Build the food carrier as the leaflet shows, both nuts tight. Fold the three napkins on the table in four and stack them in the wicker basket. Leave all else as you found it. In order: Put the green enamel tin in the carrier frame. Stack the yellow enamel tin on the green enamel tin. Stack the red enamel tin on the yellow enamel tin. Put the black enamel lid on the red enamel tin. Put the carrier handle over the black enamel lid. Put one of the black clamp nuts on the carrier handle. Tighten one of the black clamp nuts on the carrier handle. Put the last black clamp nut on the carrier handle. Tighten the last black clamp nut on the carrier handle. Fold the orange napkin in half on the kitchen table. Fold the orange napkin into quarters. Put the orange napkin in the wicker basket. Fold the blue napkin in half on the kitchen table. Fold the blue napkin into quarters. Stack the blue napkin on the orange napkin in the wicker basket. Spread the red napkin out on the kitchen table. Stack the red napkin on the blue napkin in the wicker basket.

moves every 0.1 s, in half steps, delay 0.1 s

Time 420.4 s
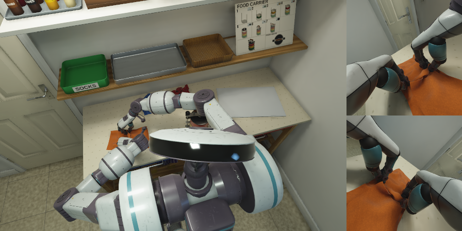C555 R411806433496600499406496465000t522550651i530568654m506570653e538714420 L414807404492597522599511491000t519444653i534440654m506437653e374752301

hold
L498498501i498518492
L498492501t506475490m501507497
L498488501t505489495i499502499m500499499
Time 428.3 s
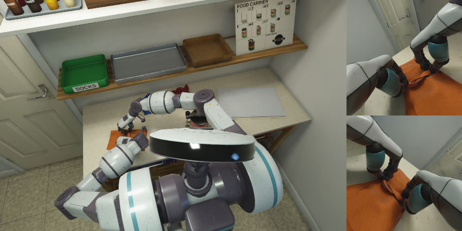C555 R411806433496600499406496465000t522550651i530568654m506569653e538714420 L411807405487597519599514492000t521444649i529433653m506435651e375752303

R501492502 L498488501
R500486500 L498484501t502491497i500510496m500500501
R500482500 L500484500t502495499i500507498m500499501
R500482500t502519493 L502484499t502499500i500505498m500498501
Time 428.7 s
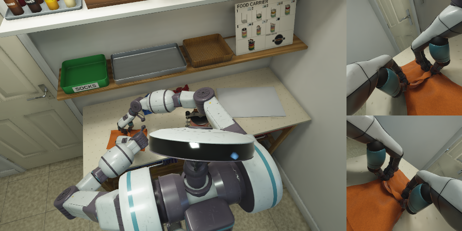C555 R411804433496600499406496465000t522550651i530568654m506568653e538712421 L411804405487597519599514492000t521445650i529432653m506434652e374752303

R500482500 L500482500t502495499i500507498m500500501
R499484498 L500484500t500507503i500499501m500498502
R500488500 L500488500t500503503i500502501m500502502
R500492500t502519492i499485494 L500492500i500504500e496492506
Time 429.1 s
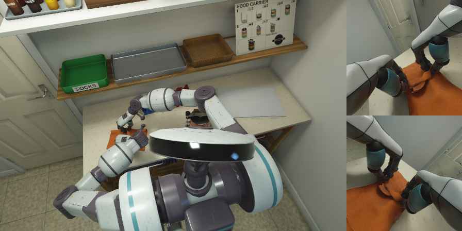C555 R411801433496600499406496465000t522551651i530569654m506568653e539710422 L411801405487597519599514492000t521448652i530432654m506433654e374751303

R500496500 Lt502494498i500506498m500503499
L498498501t503482493i500513495m501506497
Ri500484494 Lt503477491i499515494m501508496
L500500500t502485495i499511496m500505498
